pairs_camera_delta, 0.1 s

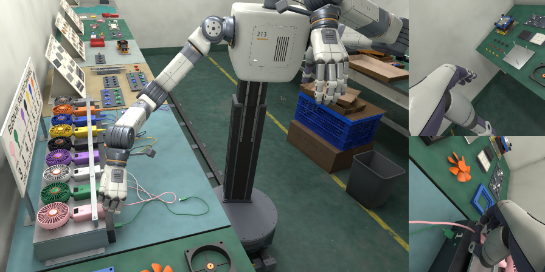R -277 224 925, -37 84 40, 32 52 -79, 0, tips 19 39 106, 20 49 107, 6 45 63, -10 43 56, -22 42 51. L 262 -115 747, -5 84 54, -4 -54 84, 96, tips 15 12 123, 21 -106 124, 4 -106 125, -13 -107 122, -28 -104 102. Base. Camera 791, 5 -84 -54

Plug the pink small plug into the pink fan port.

R: position x=+1 y=+1 z=+0 rotation rx=+0.1 ry=+0.1 rz=-0.1 grip=+1 thumb thumb_x=+0 thumb_y=+10 thumb_z=-6 index index_x=+1 index_y=-9 index_z=-6 middle middle_x=+0 middle_y=+0 middle_z=+0 ring ring_x=+0 ring_y=+0 ring_z=+0 little little_x=+0 little_y=+0 little_z=+0 | L: position x=-1 y=+0 z=+0
